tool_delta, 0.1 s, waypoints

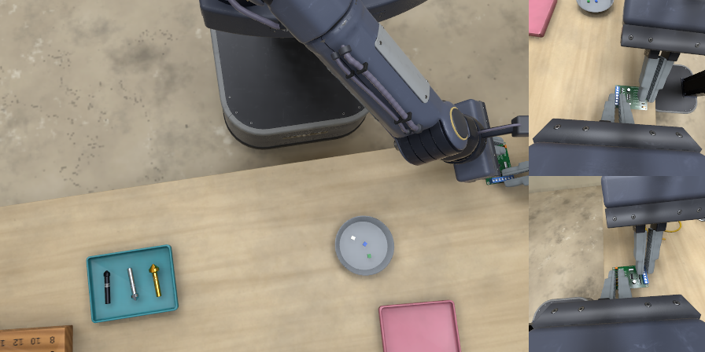R 370 754 178, 71 70 9, 14 -1 -99, 5. L 395 756 130, -56 83 -8, -15 0 99, 7. Camera 777, 1 99 17, 100 -1 0

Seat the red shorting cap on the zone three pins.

R499500501500499501499 L501500500500499500493
